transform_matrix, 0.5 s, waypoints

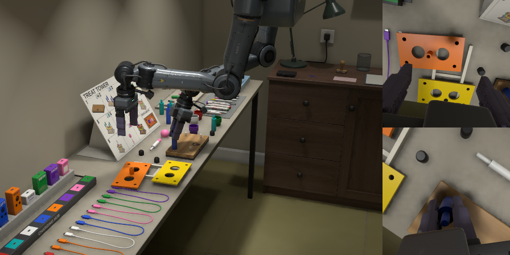R 358 131 85, 24 24 -94, 70 -71 0, 21. L 460 341 187, 0 0 -100, 0 -100 0, 94. Base. Camera -353 2002 926, 30 -88 -37, -95 -32 0
right matrix: 0.669 0.704 0.240 0.358 0.662 -0.711 0.239 0.131 0.339 -0.001 -0.941 0.085; gripper: 0.021
left matrix: 1.000 0.000 0.000 0.460 0.000 -1.000 0.000 0.341 0.000 0.000 -1.000 0.187; gripper: 0.094
base: 0.000 0.000 0.000

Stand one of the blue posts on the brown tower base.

right matrix: 0.669 0.704 0.241 0.358 0.662 -0.711 0.239 0.131 0.339 -0.001 -0.941 0.084; gripper: 0.036
